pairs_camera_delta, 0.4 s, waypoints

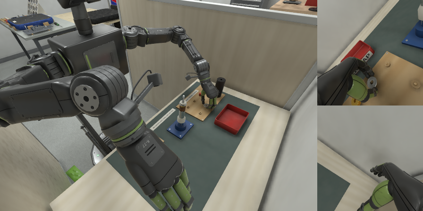R 8 156 324, 3 73 68, 77 42 -48, 96, tips 15 -12 123, 21 106 124, 4 106 125, -13 107 122, -28 104 102. L 277 -5 902, 4 75 67, -51 -56 65, 31, tips 15 -23 124, 24 -67 125, 6 -70 126, -10 -42 56, -22 -42 51. Base. Camera 645, -3 -73 -68

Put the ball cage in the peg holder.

R: position x=+0 y=+0 z=+0 rotation rx=+0.0 ry=+0.0 rz=-0.1 | L: position x=-25 y=-34 z=-61 rotation rx=-0.1 ry=+0.1 rz=+0.0 grip=+5 thumb thumb_x=+0 thumb_y=+2 thumb_z=+0 index index_x=+0 index_y=-5 index_z=+1 middle middle_x=+0 middle_y=-2 middle_z=+0 ring ring_x=+0 ring_y=+2 ring_z=+6 little little_x=+0 little_y=+2 little_z=+5 | base forward=+0 left=+0 turn_left=+0.0
